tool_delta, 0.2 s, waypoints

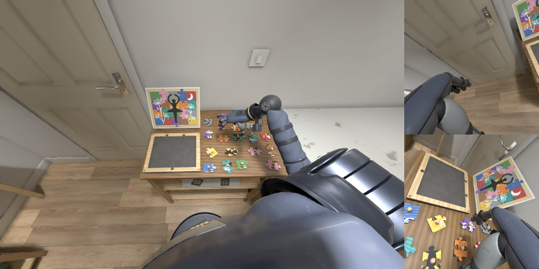R 144 538 409, 0 100 0, -91 0 41, 96, tips 15 -11 123, 23 103 125, 6 105 125, -10 40 67, -21 39 60. L -451 312 42, 0 100 0, 44 0 -90, 96, tips 15 12 123, 21 -106 124, 4 -106 125, -13 -107 122, -28 -104 102. Base. Head -26 54. Camera 698, 0 81 59, 100 0 0

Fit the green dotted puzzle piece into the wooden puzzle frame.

R504493502500500501481t500511501i500486501m500488500l500500500 L500500500 B500500500
